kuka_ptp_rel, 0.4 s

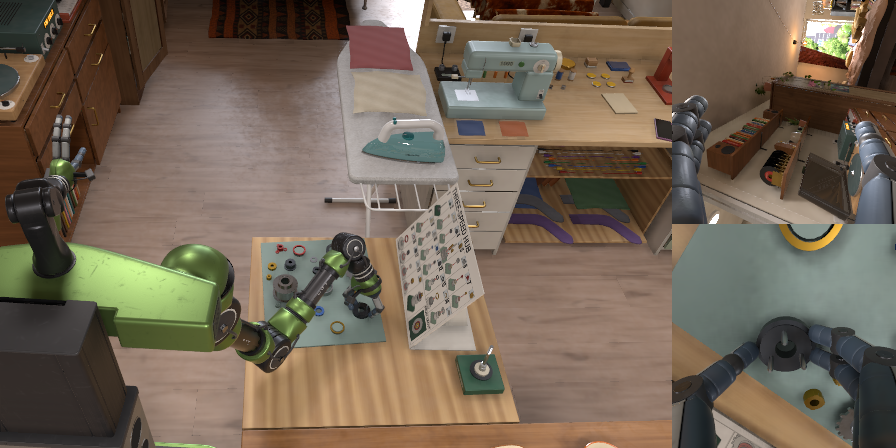R joints 38 22 93 -41 -106 -111, 442 -587 773, 0 0 -100, 52 85 0, 44, tips 0 -32 145, 12 30 147, -12 30 147. L joints 0 18 138 0 -87 0, 642 220 1175, 95 0 32, 32 0 -95, 126, tips 0 75 145, 12 -74 147, -12 -74 147. Torso joints 476. Base. Camera -622 -440 2203, 70 -3 -71, 3 -100 7

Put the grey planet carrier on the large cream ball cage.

R: PTP_REL {A1 1.07, A2 1.34, A3 5.10, A4 -0.09, A5 -2.43, A6 -6.78}
R: GRIP(29.3)
L: PTP_REL {A1 0.01, A2 -0.02, A3 0.05, A4 0.01, A5 -0.01, A6 0.00}
